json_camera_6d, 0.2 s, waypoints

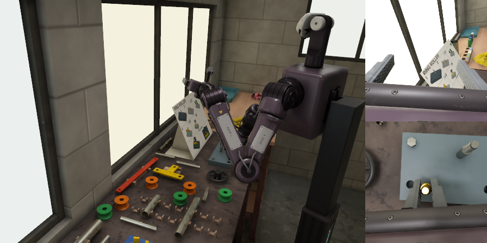R 271 170 1608, -44 80 42, 21 -36 91, 16. L 63 -173 1323, -19 -30 93, 92 28 28, 110. Base. Camera 822, 4 -93 -37
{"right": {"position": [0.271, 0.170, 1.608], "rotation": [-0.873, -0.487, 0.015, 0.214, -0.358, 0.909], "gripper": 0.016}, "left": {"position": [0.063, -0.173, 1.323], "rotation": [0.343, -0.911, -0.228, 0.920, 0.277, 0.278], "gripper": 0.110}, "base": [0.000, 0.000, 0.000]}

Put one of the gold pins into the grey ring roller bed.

{"right": {"position": [0.271, 0.182, 1.614], "rotation": [-0.873, -0.488, 0.015, 0.215, -0.357, 0.909], "gripper": 0.000}, "left": {"position": [0.063, -0.173, 1.323], "rotation": [0.345, -0.911, -0.227, 0.919, 0.278, 0.279], "gripper": 0.110}, "base": [0.000, 0.000, 0.000]}
